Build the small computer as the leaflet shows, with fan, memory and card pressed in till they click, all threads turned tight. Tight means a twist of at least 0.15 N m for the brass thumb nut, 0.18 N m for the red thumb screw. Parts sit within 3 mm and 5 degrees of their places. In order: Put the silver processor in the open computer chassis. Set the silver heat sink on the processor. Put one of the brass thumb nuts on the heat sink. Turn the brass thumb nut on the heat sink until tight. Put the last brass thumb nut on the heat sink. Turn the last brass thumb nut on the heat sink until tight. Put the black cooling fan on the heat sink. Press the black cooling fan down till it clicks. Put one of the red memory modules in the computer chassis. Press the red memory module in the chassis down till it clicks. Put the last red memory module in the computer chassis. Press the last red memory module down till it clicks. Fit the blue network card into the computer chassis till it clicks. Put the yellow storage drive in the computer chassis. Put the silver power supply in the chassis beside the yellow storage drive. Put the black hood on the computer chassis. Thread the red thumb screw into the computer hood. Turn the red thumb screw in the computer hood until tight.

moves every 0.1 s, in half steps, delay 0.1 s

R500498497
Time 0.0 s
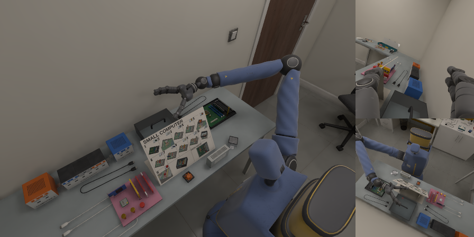C548 R480688447421507439441464572152t500408677i515590678m485590678e656658490

hold
Re499498507
R500500497e498492509
Re495488509
Re494484511
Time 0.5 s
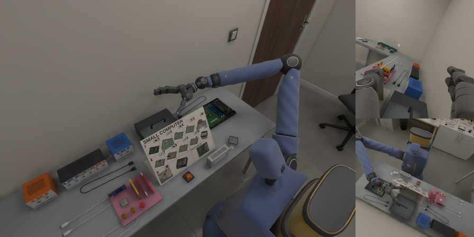C548 R480688447421507439441464572152t500408677i515590678m485590678e656657491

Re494480513
Re493478515
R500500497e493476515
Re491476514
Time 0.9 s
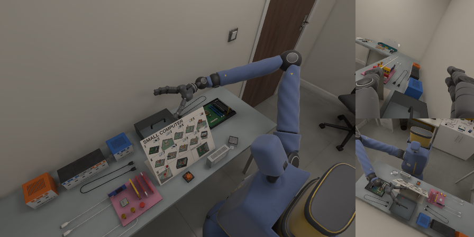C548 R480688447421507439441464572152t500408677i515590678m485590678e654652493

Re491476514
Re491480514
Re493482512
R500496497e494484511
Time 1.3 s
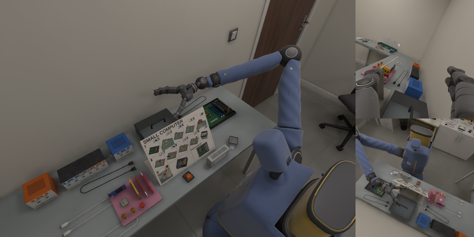C548 R480688447421507439441464572152t500408677i515590678m485590678e652646495

Re493482505
hold
Re496492499
hold
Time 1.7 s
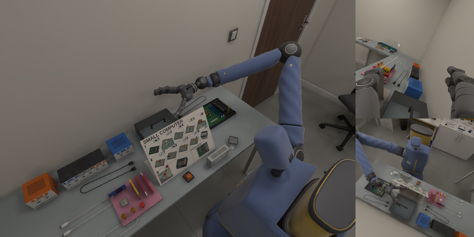C548 R480688447421507439441464572152t500408677i515590678m485590678e651642496

hold
hold
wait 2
R499492494
R499486494e502492504
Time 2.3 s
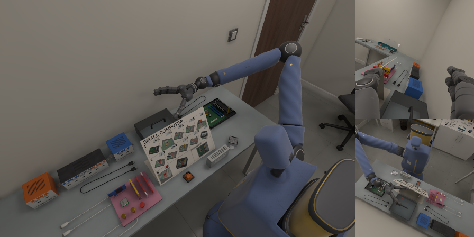C548 R480688447421507439441464572152t500408677i515590678m485590678e650640495

R500480497e501484506
R500474497e501478506
R500470497e502476504
R500462497e502470504
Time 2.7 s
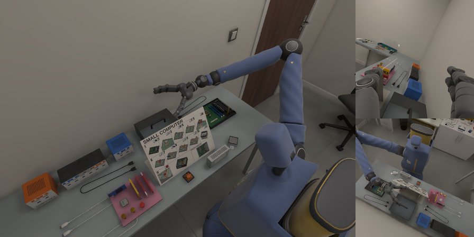C548 R480684447421507439441464572152t500408677i515590678m485590678e650637495

R500456497e502464504
R500450497e503460503
R500446497e504460501
R500448497e503462503
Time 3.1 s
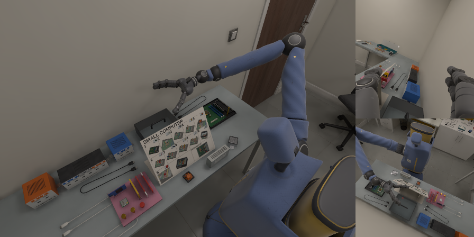C548 R480675447421507439441464572152t500408677i515590678m485590678e651628495

R501452496e502462504
R499454494e502462504
R498456496e502464504
R500460497e499466504
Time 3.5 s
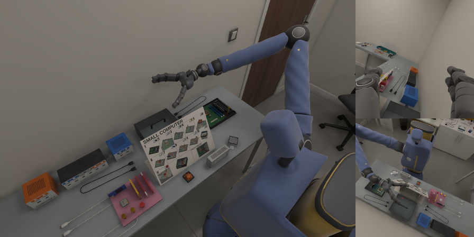C548 R480665447421507439441464572152t500408677i515590678m485590678e651618495

R500460497e502464504
R500456497e502464504
R500458497e502464504
R501456496e502464504
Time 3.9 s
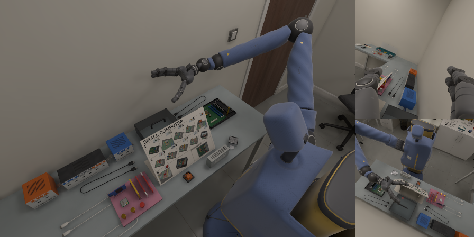C548 R480656447421507439441464572152t500408677i515590678m485590678e651609495

R499456494e502464504
R498458496e501466506
R500458497e502464504
R500456497e502464504
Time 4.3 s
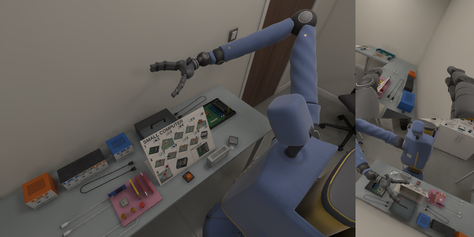C548 R480647447421507439441464572152t500408677i515590678m485590678e651601495

R501456496e502464504
R500460497e501464506
R500456497e502462504
R498456496e502464504
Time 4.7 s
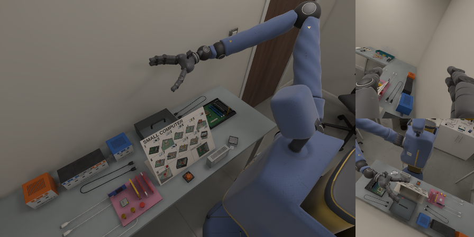C548 R480639447421507439441464572152t500408677i515590678m485590678e651591495

R499458494e502466504
R501458496e502466504
R500458497e502466504
R500460497e501466506
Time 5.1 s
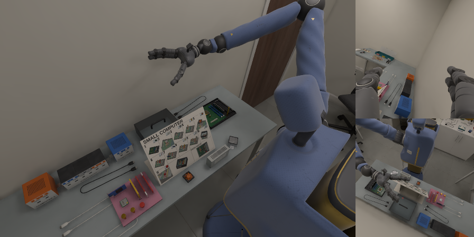C548 R480629447421507439441464572152t500408677i515590678m485590678e651582495

R498458496e501464506
R499454494e502462504
R499454494e502464504
R501454496e502464504
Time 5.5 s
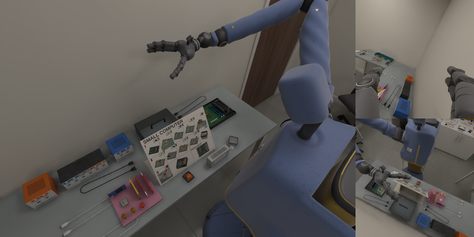C548 R480620447421507439441464572152t500408677i515590678m485590678e651573495

R500456497e502464504
R500458497e502464504
R500460497e501466506
R499458494e502464504
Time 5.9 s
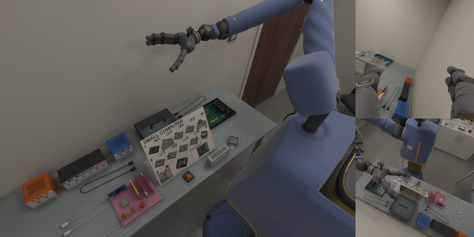C548 R480612447421507439441464572152t500408677i515590678m485590678e651564495

R499456494e502464504
R499456494e502464504
R500458497e502466504
R500460497e502468504
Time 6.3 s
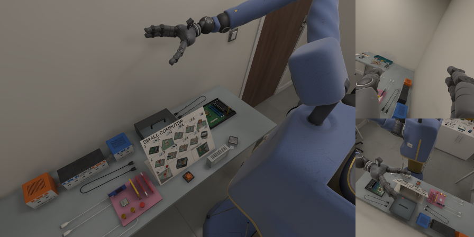C548 R480602447421507439441464572152t500408677i515590678m485590678e651555495

R500460497e502468504
R499460494e501468506
R499462494e499468507
R499470494e498468509
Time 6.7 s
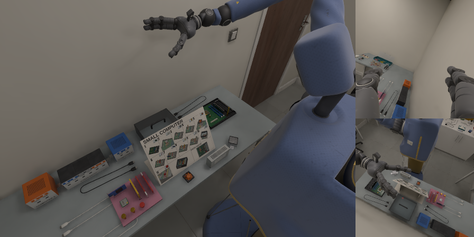C548 R480595447421507439441464572152t500408677i515590678m485590678e651547495

R500478497e499478507
R500482497e501488506
R500488497
hold
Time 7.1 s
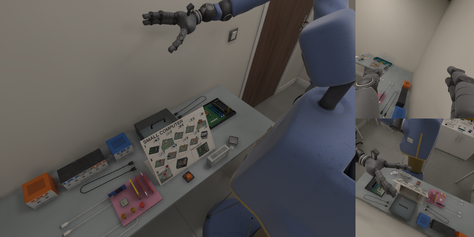C548 R480589447421507439441464572152t500408677i515590678m485590678e650541495

hold
R499494494
R499484494e502492504
R499470494e502476504
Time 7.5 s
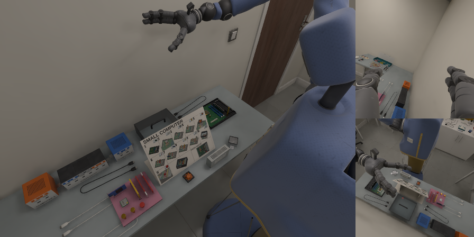C548 R480588447421507439441464572152t500408677i515590678m485590678e650540495

R499456494e502466504
R499448494e505464504
R500448497e505464504
R500452497e503464503
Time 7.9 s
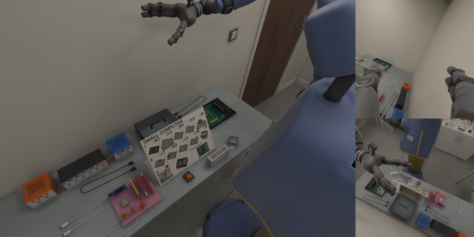C548 R480580447421507439441464572152t500408677i515590678m485590678e651533495

R500460497e502466504
R499458494e502466504
R499458494e502466504
R499460494e501468506
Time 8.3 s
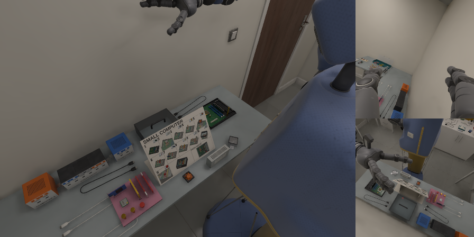C548 R480570447421507439441464572152t500408677i515590678m485590678e651524495

R499460494e502468507
R501458496e502466507
R500462497e501464506
R498472496e498470506
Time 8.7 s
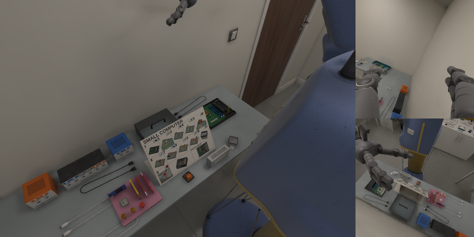C548 R480562447421507439441464572152t500408677i515590678m485590678e651515495

R499486494e499488507
hold
hold
hold
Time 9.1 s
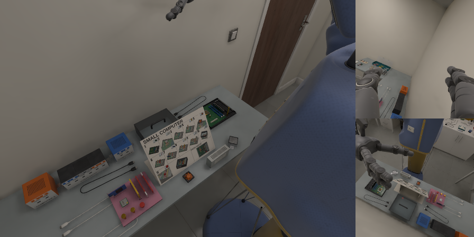C548 R480558447421507439441464572152t500408677i515590678m485590678e650510495

hold
hold
B499504500
B496513500
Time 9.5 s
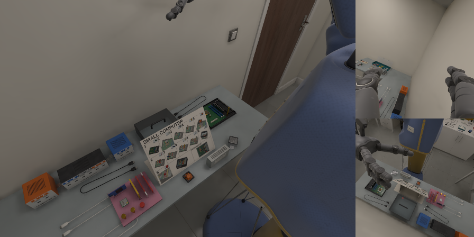C548 R480558447421507439441464572152t500408677i515590678m485590678e650510495

B493523500
B490532500
B487541499
B485548499
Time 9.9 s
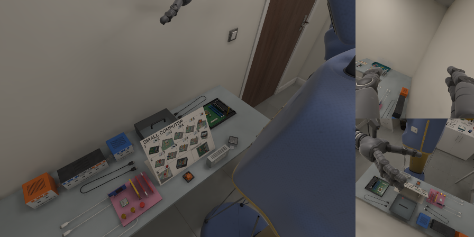C548 R473558437421507439441464572152t500408677i515590678m485590678e644510487

B483554500
B481559500
B480562499
B480564499
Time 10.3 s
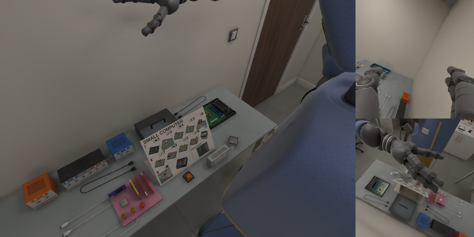C548 R460558415421507439441464572152t500408677i515590678m485590678e632510466

B480564500
B480562500
B482559499
B483554499
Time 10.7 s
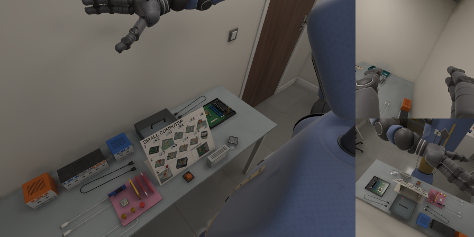C548 R447558393421507439441464572152t500408677i515590678m485590678e618510441

B485548500
B487540500
B490531500
B493522500
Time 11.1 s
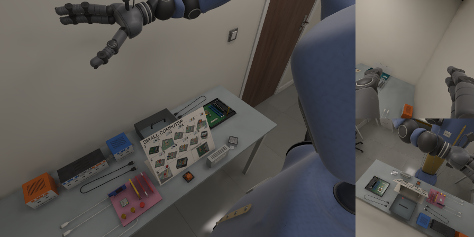C548 R434558373421507440441464573152t500408677i515590678m485590678e607511423

B496513500
hold
hold
hold
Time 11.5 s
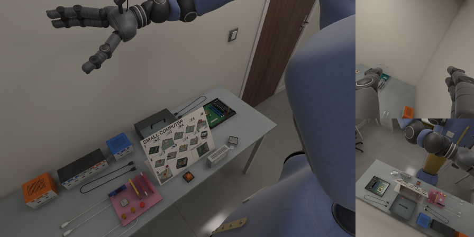C548 R432558369421507440442464573152t500408677i515590678m485590678e604511417

hold
hold
hold
hold
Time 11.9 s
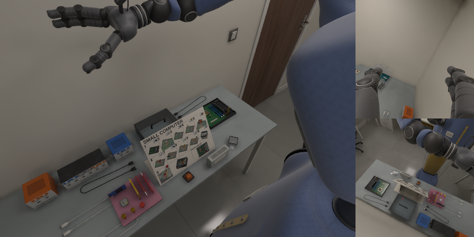C548 R432558369421507440441464573152t500408677i515590678m485590678e603510417

hold
hold
hold
R499498494
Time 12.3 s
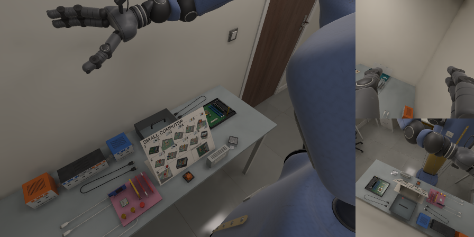C548 R432558369421507440441464573152t500408677i515590678m485590678e603510417

hold
hold
hold
hold
hold
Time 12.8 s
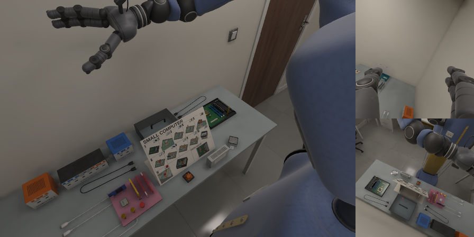C548 R432558369421507440441464573152t500408677i515590678m485590678e603510417

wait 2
R498520490495500493500t500507500i500493500m500493500e503524518
R496546486488502483500t500512500i500488500m500488500e505546535
R497572485480504471500t500511500i500489500m500489500e508568550
R497586482475506461500t500509499i500490499m500490499e509582556
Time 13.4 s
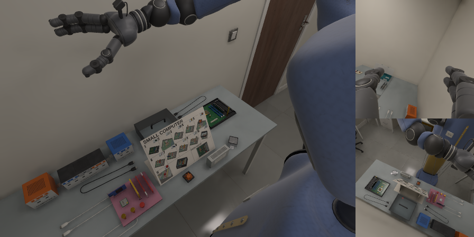C548 R432562368421509439440468574151t500412677i515586679m485586679e603515420

R496598479468510454500t500507499i500489499m500489499e501584552
R496600476463512447500t500506500i500489500m500489500e493572543
R496598473463516441500t500506500i500488500m500488500e483552530
R495598475461520437500t500507500i500487500m500487500e473524514
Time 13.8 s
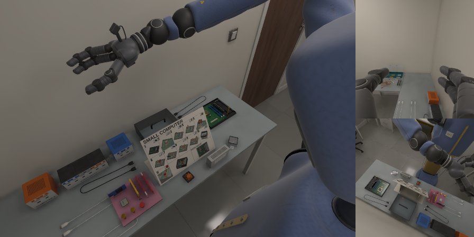C548 R431582365422520441440504580123t500425676i515571678m485571678e602531431

R495598475459524436500t500508500i500488500m500488500e467526515
R495598475458530435500t500508500i500488500m500488500e462528515
R495600478457536432500t500509500i500488499m500488499e452512508
R495598478457540432500t500509500i500488495m500488495e443496497
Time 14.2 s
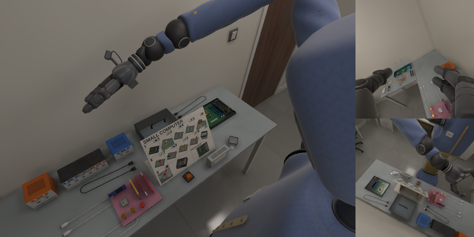C548 R430607360427541445473557578098t500434677i515555678m485555678e594537434

R495594478460546432500t500510500i500488489m500488489e434492493
R495594478460550432500t500510500i500487484m500487484e429492492
R493592477463554434500t500510499i500496492m500496492e424492489
R493592477466558437500t500512492i500497493m500497493e418496487
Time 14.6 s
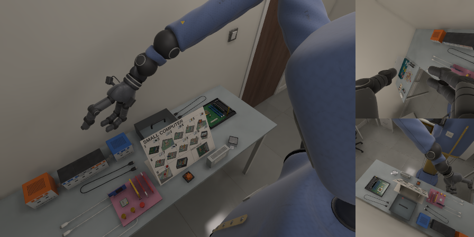C548 R429630356437560452533578554069t500446677i515538667m485538667e580536433

R495590478470562439500t500512487i500498497m500498497e413502486
R495590478471564440500t500512484e410504484
R495592478474568443500t500511495i500495498m500495498e403510480
R492592478477572445500t500498502i500499499m500499499e400516478
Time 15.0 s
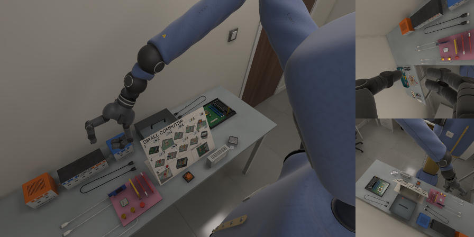C548 R429651352449577461581558509050t500462664i515534661m485534661e561536430

R493594477482574449500t500499499e395522474
R493596477485576452500t500503497i500497499m500497499e392530471
R493598477488578454500t500511495i500492497m500492497e390538467
R496602476493580455500t500501497i500501500m500501500e388548463
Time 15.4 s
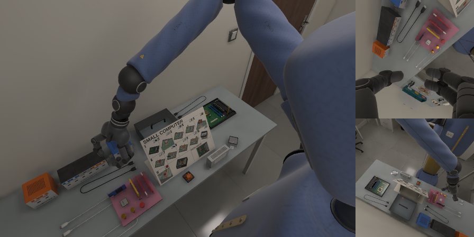C548 R428670349462588471588525460047t500463663i515533660m485533660e538541424

R495600478496578461500t500497498e392556461
R493598477498576465500e396564460
R493600477502572468500m500503501e399568456
R496602476504570473500e406578457
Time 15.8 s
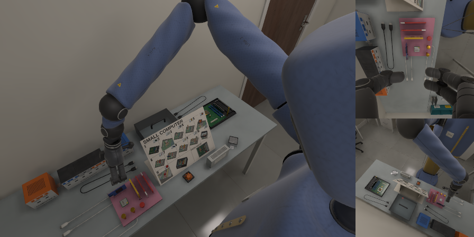C548 R427695345481597485547496412044t500466659i515532659m485532659e515553416

R496600476508564478500e416586460
R495598478508558481500e425586459
R495588481507548485500e434576457
R495574483509536489500
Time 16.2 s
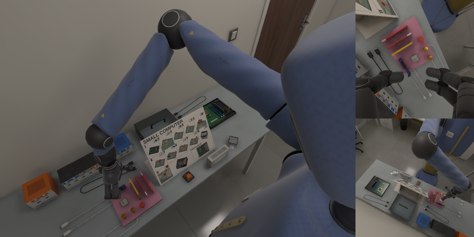C548 R426718340494600495499495400045t500465659i515533660m485533660e496571406

R499554486506524492500
R500538490504516495500
R499518494503508500500
hold
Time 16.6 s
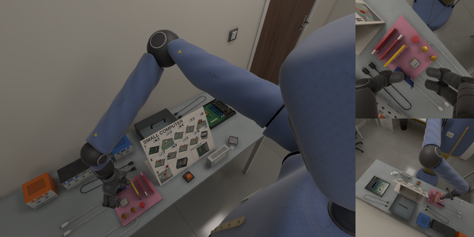C548 R425731338500600500478500402045t500465659i515533660m485533660e488582400

hold
hold
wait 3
R500496497
hold
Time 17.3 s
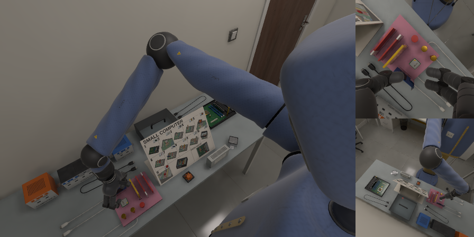C548 R425732338500600500477500403045t500465659i515533660m485533660e488583400

hold
R501498496
hold
R500502497
R498516499
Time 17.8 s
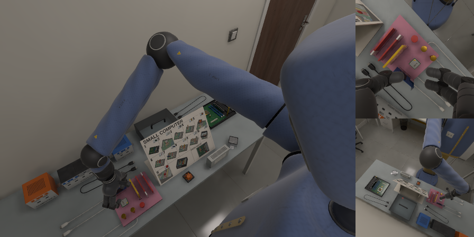C548 R425732338500600500477500403045t500465659i515533660m485533660e488582400

R497534500498500499500
R496556502497500497500e493546499
R496570502495500496500e489558494
R496568502497502497500e490558497
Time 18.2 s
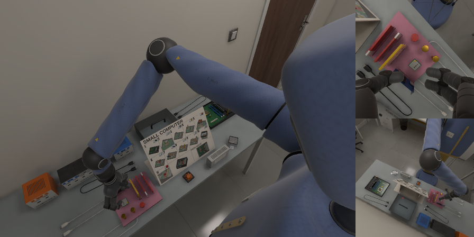C548 R425739338501600499477499403045t500465659i515533660m485533660e487589400

R496558499496500499500e496550499
R496540499497500500500
R498526499
R500512497
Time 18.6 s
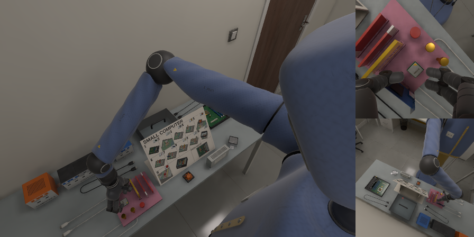C548 R424752339503600496477496403045t500465659i515533660m485533660e485599399

hold
hold
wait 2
R500506500
R500516500
